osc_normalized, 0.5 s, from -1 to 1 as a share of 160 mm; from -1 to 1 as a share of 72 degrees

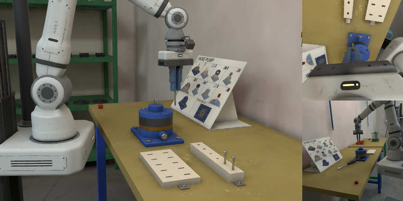R 471 -3 196, 1 -1 -100, -89 -46 0, 9. Base. Camera 352 -1056 368, 3 98 -20, 100 -3 0

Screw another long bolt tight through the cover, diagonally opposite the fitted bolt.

[-0.089, 0.190, -0.169, -0.003, 0.001, 0.086, 1.00, 0.000, 0.000, 0.000]
